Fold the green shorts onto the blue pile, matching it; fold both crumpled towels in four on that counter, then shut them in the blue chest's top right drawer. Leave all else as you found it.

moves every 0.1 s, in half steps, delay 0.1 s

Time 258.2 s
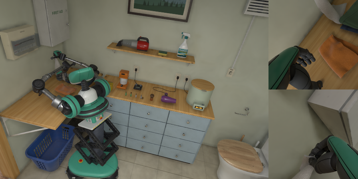C532 R297713734457574552453433557000t516546621i520558626m504555625r488551622l472553609e409726703 L345739652507600496584492446055t515488624i521418625m504418625r487418622l472416609e325709565

R495462450505492505500e499482494 L470494458509506510500
R497458449505492505500e499488494 L470494460509508510500
R496462456505490503500e499488494 L473496461509508510500
R496456458505490505500 L473494463509506510500
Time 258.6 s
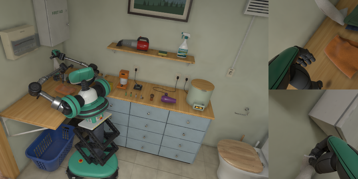C532 R296704722450570551451429550000t516546621i520558626m504555625r488551622l472553609e409723701 L337737643498600503581504441055t515488624i521418625m504418625r487418622l472416609e322711552

R498456455503490505500 L475496465507506511500
R499454453505490505500 L475494465507508513500
R499450453506490507500 L475494465509508512500
R500444455506490507500 L478494466509508510500
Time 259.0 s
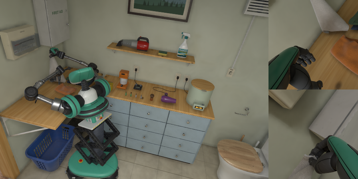C532 R295694712444566550451425544000t516546621i520558626m504555625r488551622l472553609e408720699 L332736636489599510576515437055t515488624i521418625m504418625r487418622l472416609e321715540

R502438456506488507500 L478494466508506508500
R504436456506488509500e502476489 L480494468508506508500
R506436455506488509500e501472487 L480494468509506510500
R506436455506488509500 L482494467509506510500e512516444
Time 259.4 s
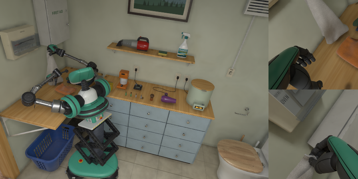C532 R295680702436560548452420536000t516546621i520558626m504555625r488551622l472553609e408714697 L327735629482597517572524435055t515488624i521418625m504418625r487418622l472416609e321720529

R507442457506488509500 L483494469510506508500
R507446457506488509500 L483492469510506508500
R507456459506488507500 L483496469508506508500
R508462461504488507500 L483494471508508508500
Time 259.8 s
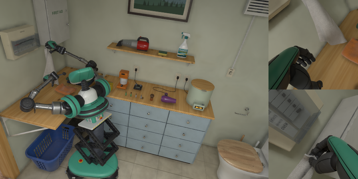C532 R296669693428554544454416528000t516546621i520558626m504554625r488551622l472553609e408711694 L322734622477594524567533433055t515488624i521418625m504418625r487418622l472416609e325724517

R508466463503486505500 L483492471510508508500
R508466463503486505500 L486494473510506510500
R510468465503486505500 L486492473509506510500
R510474465501486506500 L487492472508506508500
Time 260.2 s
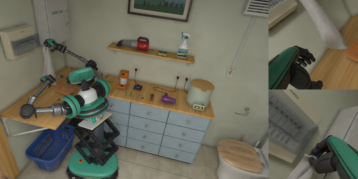C532 R297662686423550539455414522000t516546621i520558626m504554624r488551622l472553609e408709694 L319733617472591531561542433055t515488624i521418625m504418625r487418622l472416609e330730506

R511478469501486506500 L488494474510506508500
R512482471503486505500 L488494476510506508500
R508490482
L499498496
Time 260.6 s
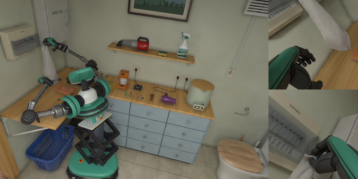C532 R300658678417547531456412516000t517546621i520558626m504554624r488551622l472553609e409709694 L316731612468587539555550433055t515488624i521418625m504418625r487418622l472416609e335734498

R500498500 L500500500500500500500
hold
hold
hold
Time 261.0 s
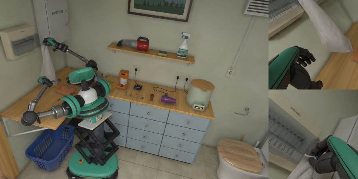C532 R299658678417547531456412516000t517546621i520558626m504554624r488551622l472553609e409709694 L316731612468587539555550433055t515488624i521418625m504418625r487418622l472416609e335735498

hold
hold
hold
hold
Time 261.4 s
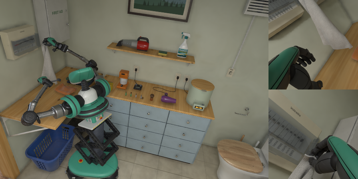C532 R299658678417547531456412516000t517546621i520558626m504554624r488551622l472553609e409709694 L316731612468587539555550433055t515488624i521418625m504418625r487418622l472416609e335735498

hold
hold
hold
hold
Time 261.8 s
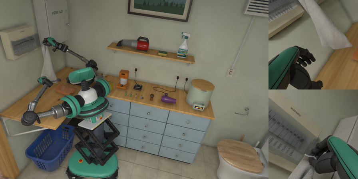C532 R299658678417547531456412516000t517546621i520558626m504554624r488551622l472553609e409709694 L316731612468587539555550433055t515488624i521418625m504418625r487418622l472416609e335735498

hold
hold
hold
hold
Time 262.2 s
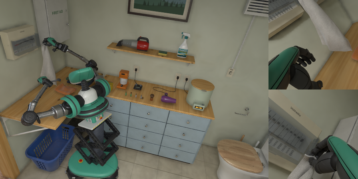C532 R299658678417547531456412516000t517546621i520558626m504554624r488551622l472553609e409709694 L316731612468587539555550433055t515488624i521418625m504418625r487418622l472416609e335735498

hold
hold
hold
hold
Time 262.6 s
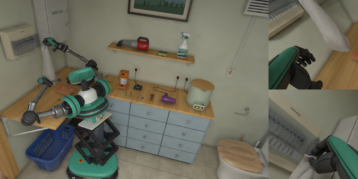C532 R299658678417547531456412516000t517546621i520558626m504554624r488551622l472553609e409709694 L316731612468587539555550433055t515488624i521418625m504418625r487418622l472416609e335735498

hold
hold
hold
hold
